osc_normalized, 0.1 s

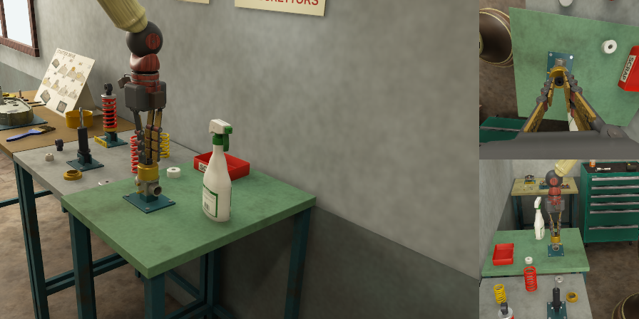R 658 -8 129, 0 0 -100, 97 23 0, 19. Camera 140 -963 539, 61 71 -36, 77 -64 5

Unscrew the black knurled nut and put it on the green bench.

[-0.003, -0.001, 0.000, 0.000, 0.002, 0.330, 0.85]
